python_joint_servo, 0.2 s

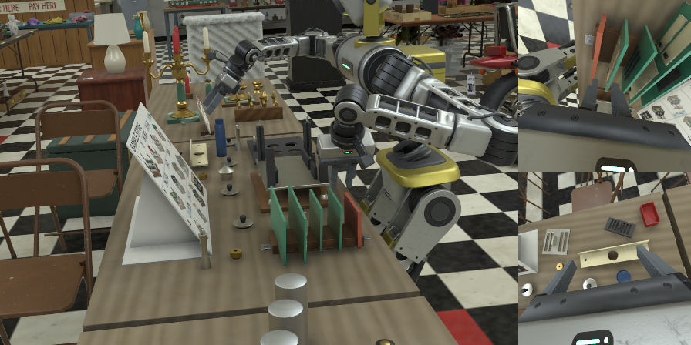R joints 77 86 -75 122 -115 59 -140, 473 -361 175, 64 2 -76, 3 -100 0, 110. L joints 123 121 -112 136 -73 98 -68, 211 338 137, 0 -43 -91, 100 0 0, 24. Torso joints 356. Base. Camera 500 1597 596, -8 -94 -32, -99 11 -6
right.servo_j([1.339, 1.494, -1.309, 2.122, -2.002, 1.037, -2.437])
right.gripper.move(0.110)
left.servo_j([2.148, 2.118, -1.959, 2.366, -1.271, 1.706, -1.191])
left.gripper.move(0.024)
torso.move(0.356)
base.move(0.000, 0.000, 0.000)

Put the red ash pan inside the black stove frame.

right.servo_j([1.338, 1.488, -1.309, 2.122, -2.008, 1.039, -2.431])
left.servo_j([2.146, 2.124, -1.956, 2.367, -1.272, 1.707, -1.196])
base.move(-0.002, 0.000, 0.003)
